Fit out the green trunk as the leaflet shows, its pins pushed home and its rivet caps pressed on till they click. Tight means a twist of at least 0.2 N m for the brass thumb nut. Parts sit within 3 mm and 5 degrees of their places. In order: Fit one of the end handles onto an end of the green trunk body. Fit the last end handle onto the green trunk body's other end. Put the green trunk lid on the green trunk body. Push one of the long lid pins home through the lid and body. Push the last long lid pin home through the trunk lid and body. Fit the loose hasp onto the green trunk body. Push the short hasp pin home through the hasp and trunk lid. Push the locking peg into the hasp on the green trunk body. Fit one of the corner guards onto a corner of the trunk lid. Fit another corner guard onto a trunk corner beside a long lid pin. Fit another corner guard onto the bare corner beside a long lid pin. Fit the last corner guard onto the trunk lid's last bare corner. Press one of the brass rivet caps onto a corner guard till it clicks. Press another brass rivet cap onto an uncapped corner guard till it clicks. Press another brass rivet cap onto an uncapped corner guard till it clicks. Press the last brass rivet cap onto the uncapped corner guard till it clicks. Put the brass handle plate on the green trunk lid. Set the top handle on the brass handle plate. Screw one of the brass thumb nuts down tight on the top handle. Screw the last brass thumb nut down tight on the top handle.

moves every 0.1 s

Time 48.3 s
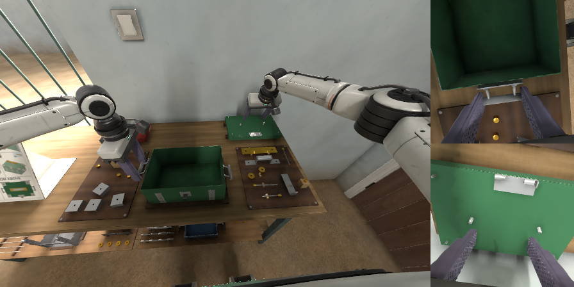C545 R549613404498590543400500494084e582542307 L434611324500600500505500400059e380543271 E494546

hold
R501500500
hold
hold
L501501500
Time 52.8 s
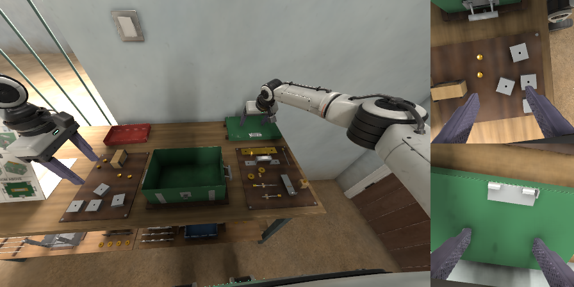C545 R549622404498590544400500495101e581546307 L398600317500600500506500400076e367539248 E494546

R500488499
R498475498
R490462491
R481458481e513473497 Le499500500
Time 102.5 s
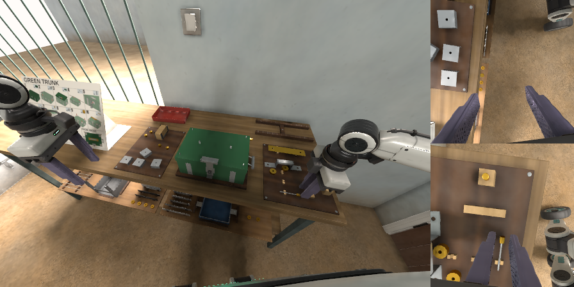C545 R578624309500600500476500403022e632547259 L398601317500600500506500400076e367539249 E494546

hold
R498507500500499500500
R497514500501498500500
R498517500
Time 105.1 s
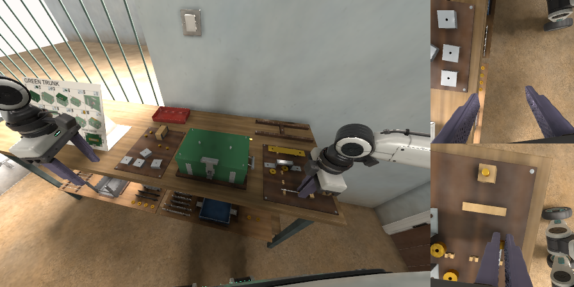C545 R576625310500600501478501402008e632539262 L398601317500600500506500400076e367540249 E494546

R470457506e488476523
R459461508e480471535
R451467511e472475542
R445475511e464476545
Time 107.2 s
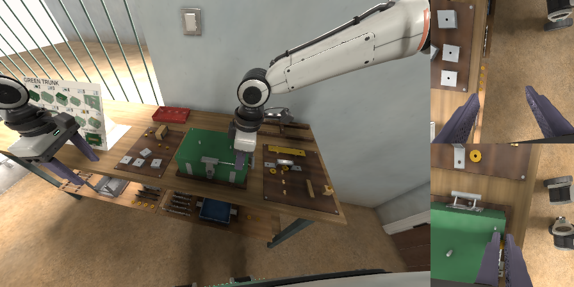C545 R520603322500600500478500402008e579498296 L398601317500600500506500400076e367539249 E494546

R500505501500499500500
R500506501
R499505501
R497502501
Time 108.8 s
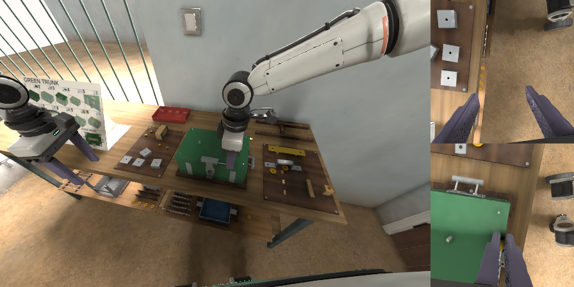C545 R512605324500600500479500402008e572499298 L398601317500600500506500400076e367539249 E494546

R495500501
R495500501
R495500502
R494500502
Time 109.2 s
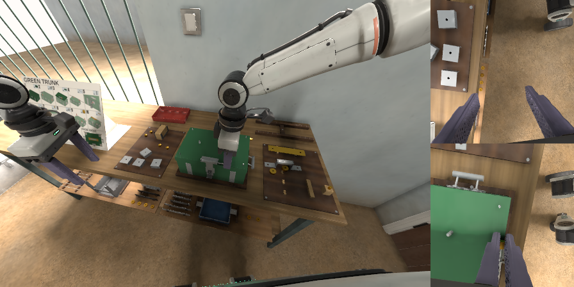C545 R510605325500600500479500402008e570500299 L398601317500600500506500400076e367539249 E494546

R494500502
R495500502
R495500502
R495500502
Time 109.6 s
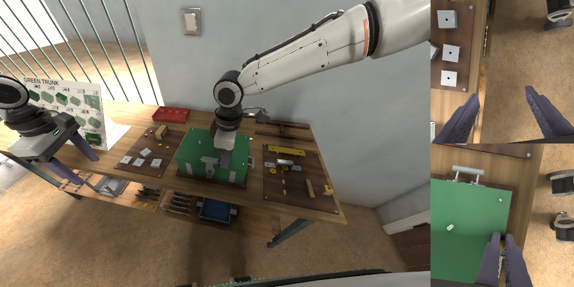C545 R508605325500600500479500402008e568500300 L398601317500600500506500400076e367539249 E494546

R495500502
R495500502
R494500502
R494500502
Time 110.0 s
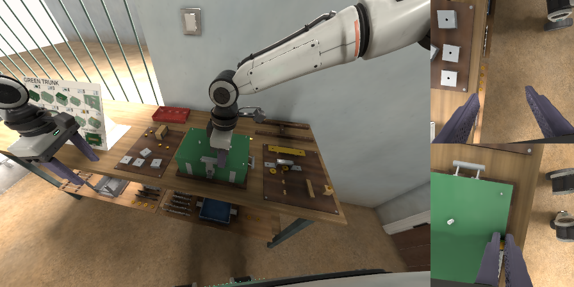C545 R505605326500600500479500402008e566501300 L398601317500600500506500400076e367539249 E494546

R495500502
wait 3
R499500501
R500500501500500500513
hold
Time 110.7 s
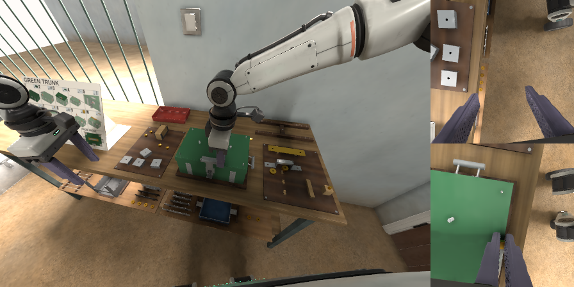C545 R505605326501600500479500402008e565501300 L398601317500600500506500400076e367539249 E494546

hold
hold
R501498499
R505489498e506491495
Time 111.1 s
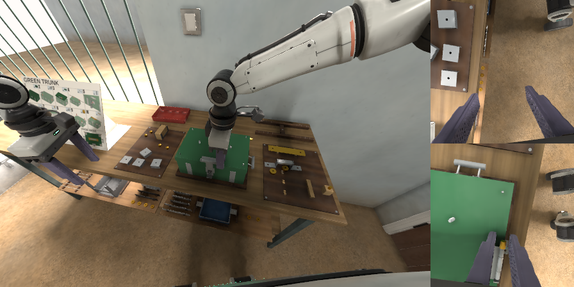C545 R505604326501600500479500402021e565501300 L398601317500600500506500400076e367539249 E494546

R511481498500499500500e512487491
R524482496500497500500
R538487494500495500503
R552494493500493499500
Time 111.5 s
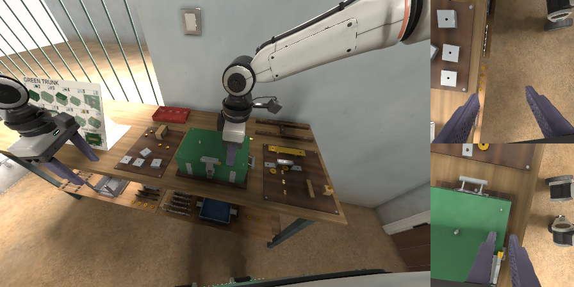C545 R515597324500600500483500401021e576496295 L398601317500600500506500400076e367539249 E494546

R561501491500491499500e551498480
R564506490500488498500e558511480
R563508491500485498500e566532481
R564511492500483497500e567547478
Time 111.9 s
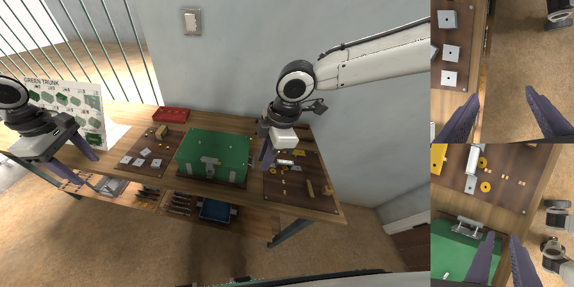C545 R542599321501600501501501400024e602502287 L398601317500600500506500400076e367539249 E494546

R564512492500482497500e563553470
R564514491500482497500e554553463
R564515492500483497500e543544458
R564516492500485497500e533535455
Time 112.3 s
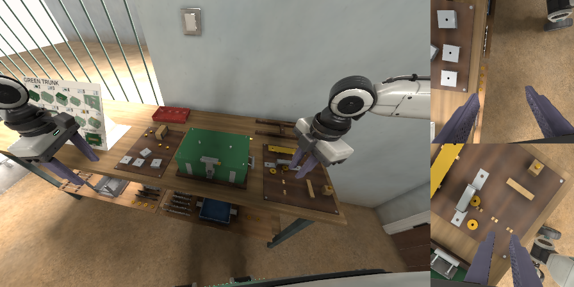C545 R569605317503600503527502404024e626524270 L398601317500600500506500400076e367539249 E494546

R563517492500487497500e527533453
R561519492500489497500
R556520493499492497500
R542519495499494498500
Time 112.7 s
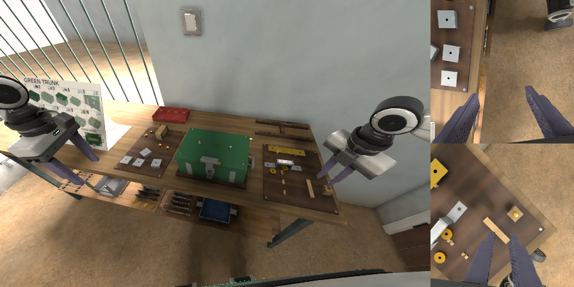C545 R594612313505600503543501410024e635537251 L398601317500600500506500400076e367539249 E494546

R527515496500496498500
R513509498
R504503500
hold
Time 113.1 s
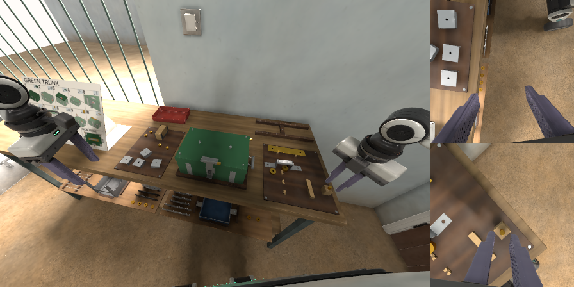C545 R602617312506600504546500411024e636539246 L398601317500600500506500400076e367539249 E494546

hold
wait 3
R500500501
hold
hold
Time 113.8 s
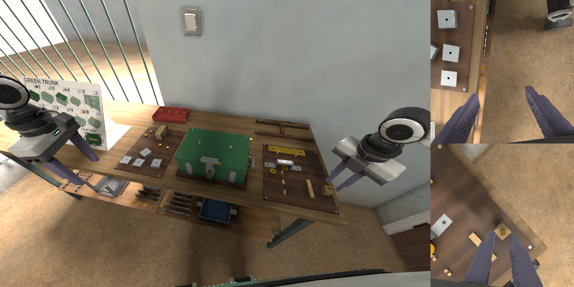C545 R602617312506600504546500411024e636539247 L398601317500600500506500400076e367539249 E494546

hold
R499507499
R499515499
R499518499
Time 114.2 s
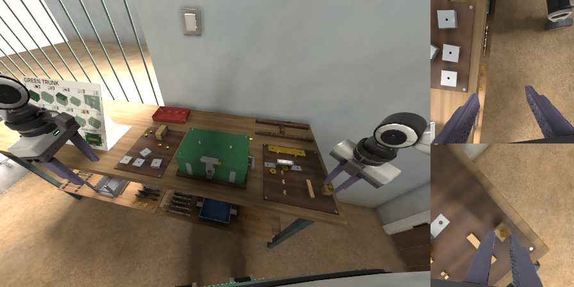C545 R601621312506600503546500411024e636539247 L398601317500600500506500400076e367539249 E494546

R499516500500501500475
R500509500
hold
hold
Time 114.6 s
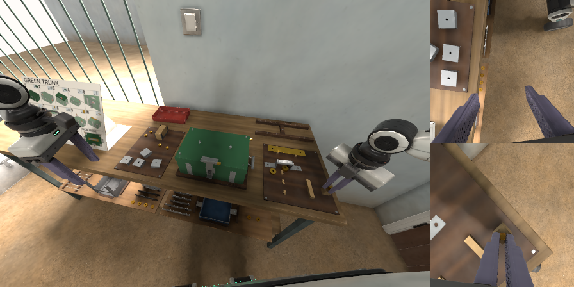C545 R601624312507600503545500411009e636539248 L398601317500600500506500400076e367539249 E494546

hold
hold
R500498500
R500489500
R498480500
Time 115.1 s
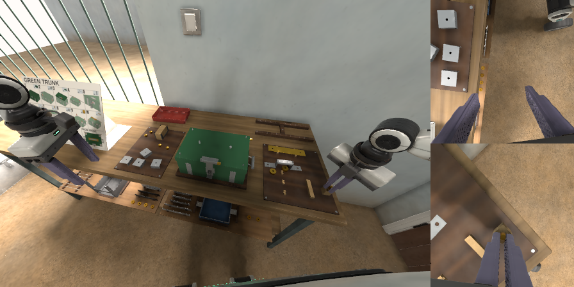C545 R601622312506600504545500411008e636539247 L398601317500600500506500400076e367539249 E494546

R490475499499498500500
R478474498499496500500
R460474499500494500500
R446475498500492501500
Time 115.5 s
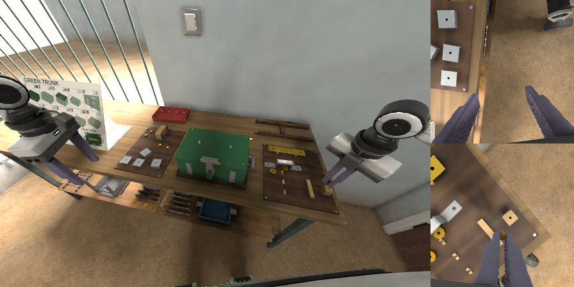C545 R592611312506600504550500413008e635537252 L398601317500600500506500400076e367539249 E494546

R438477498499489501500
R434480498499486501500
R432483499499483501500e470473551
R432484500499480501500e462472551
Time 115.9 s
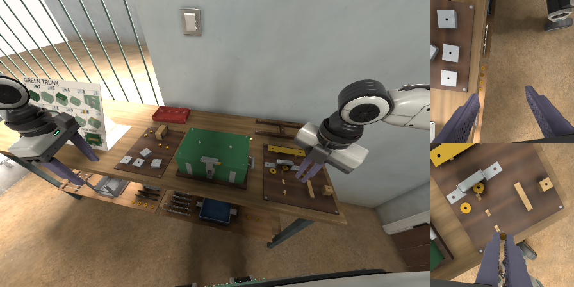C545 R564602311506600504566499425008e625526272 L398601317500600500506500400076e367539249 E494546

R432486502500479501500e457476548
R431489503500478502500e451481545
R431492504500479501500e447486542
R431495506500480501500e443489537
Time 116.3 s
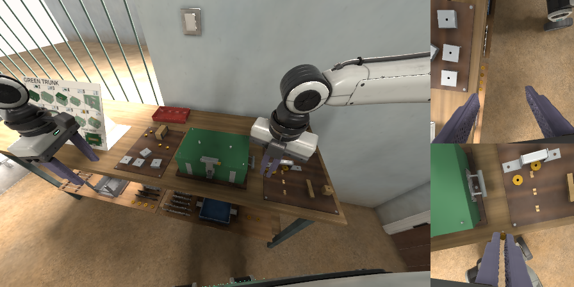C545 R534597312504600505586499450008e604517293 L398601317500600500506500400076e367539249 E494546

R431501509500482501500e441494532
R432506513500485502500e439501527
R437516517501488502500
R446523520501490501500
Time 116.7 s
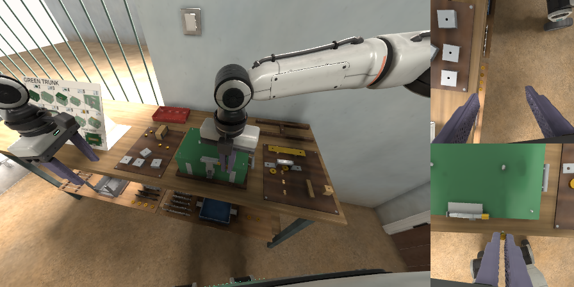C545 R506599317503600505596499471008e577517305 L398601317500600500506500400076e367539249 E494546

R462525519501493501500
R479522516501496501500
R492513510501498501500
R498505505501499501500
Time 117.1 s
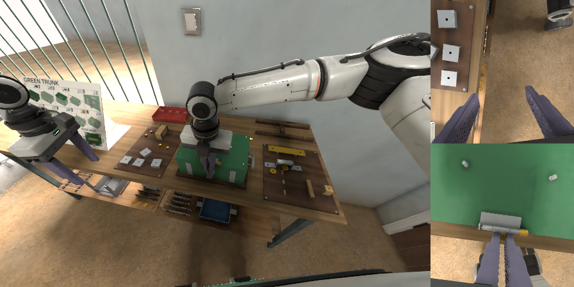C545 R495608323502600506598499478008e566524308 L398601317500600500506500400076e367539249 E494546

hold
hold
hold
R499501502
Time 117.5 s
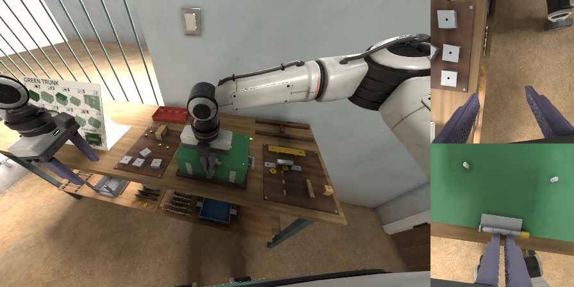C545 R495608323502600506598500478008e566524309 L398601317500600500506500400076e367539249 E494546

R498503502
R498505501
R499505501
R500505501
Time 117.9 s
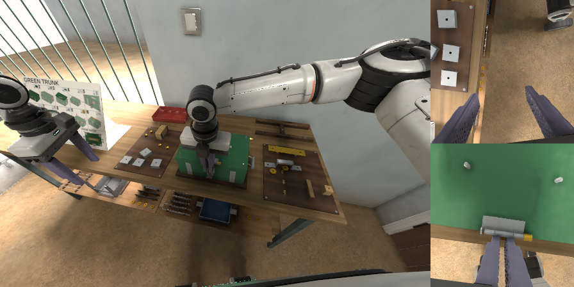C545 R494610324502600506598500478008e565525309 L398601317500600500506500400076e367539249 E494546

R501505501
R500505501
R500506501
R500506501
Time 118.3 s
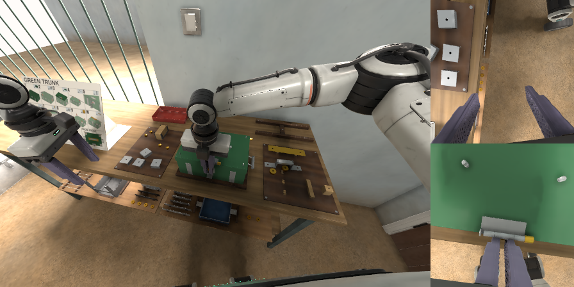C545 R494612324502600506598500478008e565526309 L398601317500600500506500400076e367539249 E494546

R500506501
R500505501
R501505500
R501505500
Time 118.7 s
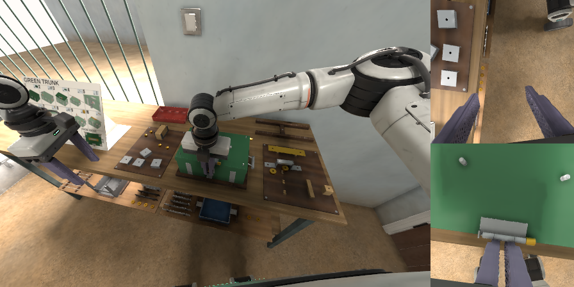C545 R494615324502600506598500478008e565527309 L398601317500600500506500400076e367539249 E494546

R500505501e499499500
R500503501
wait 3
R500501501
R500500501500500500513
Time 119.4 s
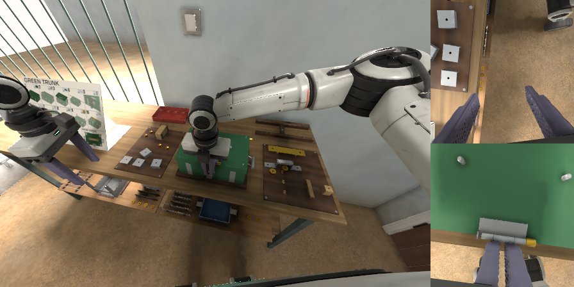C545 R494616324502600506598500478008e565527309 L398601317500600500506500400076e367539249 E494546

hold
hold
hold
R500498498
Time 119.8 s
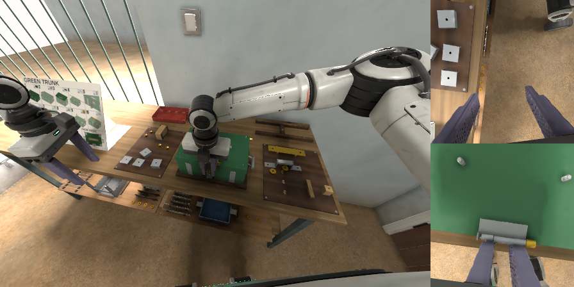C545 R494616324502600506598500478021e565527309 L398601317500600500506500400076e367539249 E494546

R499490492500501500500
R500482485500502500530
R511476482500506501500
R526474482499510501500
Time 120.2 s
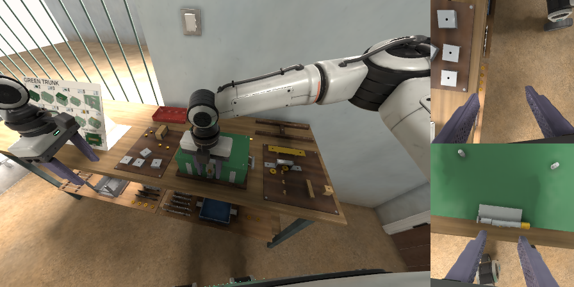C545 R496609319501600507597500474051e568523308 L398601317500600500506500400076e368539249 E494546

R545476486499517501500e546482487
R559479490499524501500e558486481
R567484494498532501500e564491474
R569488497498537502500e563497468
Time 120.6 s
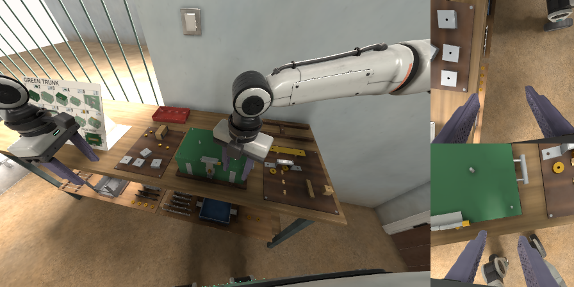C545 R519599314501600505582502443051e591517300 L398601317500600500506500400076e367539249 E494546

R569491500498541502500e562502462
R570493501497543501500e557507458
R570495502497540500500e551512456
R570497503498535500500e544516454
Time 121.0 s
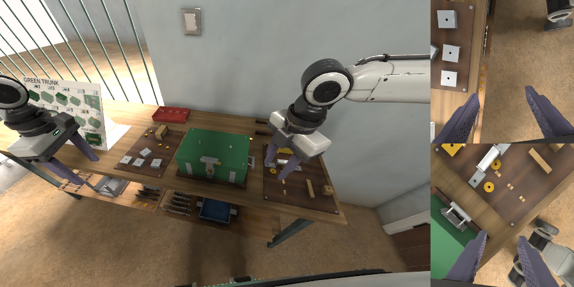C545 R549596314500600502534502406051e617520282 L398601317500600500506500400076e367539249 E494546

R569500504498529500500e538519454
R564503504498522499500e529518459
R550506503499515499500
R533508502500509499500
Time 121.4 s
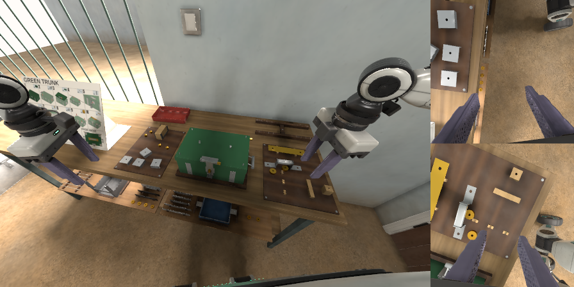C545 R574596316499600501501501400051e630528264 L398601317500600500506500400076e367539249 E494546

R517506501
R506503501
hold
hold
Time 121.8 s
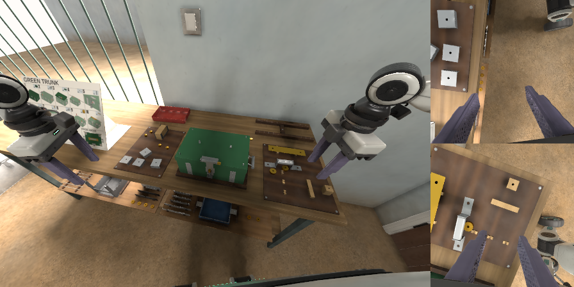C545 R579598316500600501498501400051e631529262 L398601317500600500506500400076e367539249 E494546

B501500499
B510500491
B524500476
R501501502499501500500 L501501503 B539499461
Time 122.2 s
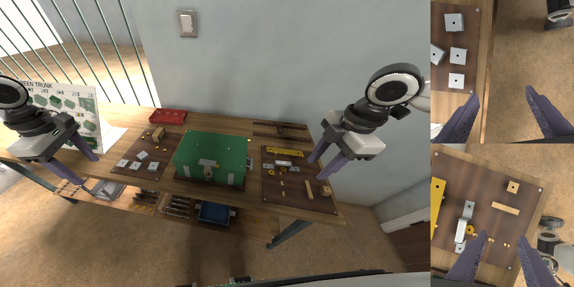C545 R579598316500600501498501400051e631529263 L398600317500600500506500400076e367539249 E494546

B549498452
R501501501 B551497451
B544498457
B531499469
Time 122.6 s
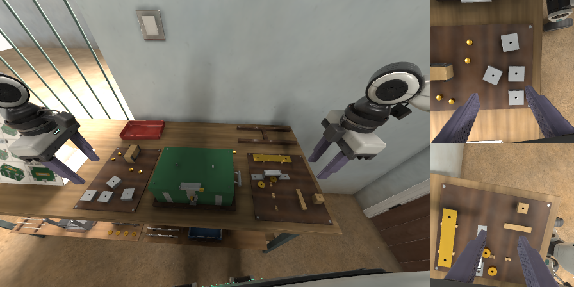C546 R579598316500600500497500400051e631529261 L398601317500600499506499400076e367539248 E494546

B514500485
R499498498 L499499497
hold
hold
